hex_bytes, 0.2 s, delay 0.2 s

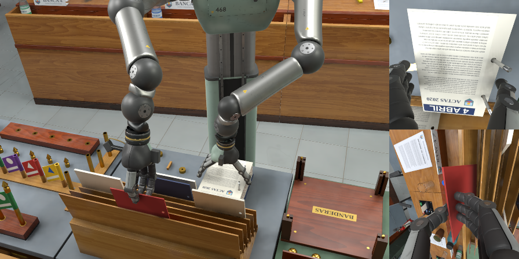R -194 816 773, -11 95 -30, 31 32 89, 4, tips 0 -12 146, 23 9 147, 0 10 146, -23 10 146. L 37 1088 1100, -4 100 2, 94 5 -35, 126, tips 0 86 138, 23 -84 141, 0 -84 140, -23 -84 141. Base. Camera 1165, -4 62 78, 100 6 0

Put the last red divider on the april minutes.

7F98087AD7EB802802FFF8008008008007E97F98008008008008008007AE7875A18D85CA92F000800800800800800800800800800800800800800800800
